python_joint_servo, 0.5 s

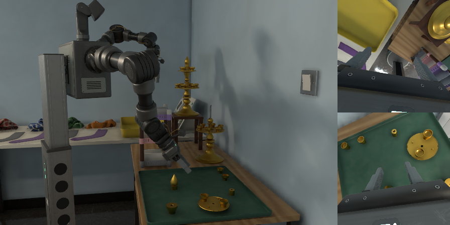R joints 20 90 -94 118 27 -45 101, 308 -590 120, 56 -32 -77, -50 -87 0, 57. L joints 124 22 -125 84 -72 33 148, 587 243 438, 0 0 -100, 0 -100 0, 110. Torso joints 845. Base. Camera -354 -1553 545, 50 85 -16, 86 -51 0
right.servo_j([0.353, 1.567, -1.639, 2.059, 0.465, -0.778, 1.765])
right.gripper.move(0.057)
left.servo_j([2.157, 0.376, -2.181, 1.473, -1.258, 0.575, 2.591])
left.gripper.move(0.110)
torso.move(0.845)
base.move(0.000, 0.000, 0.000)

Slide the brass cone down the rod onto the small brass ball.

right.servo_j([0.195, 1.576, -1.758, 1.937, 0.644, -0.820, 2.059])
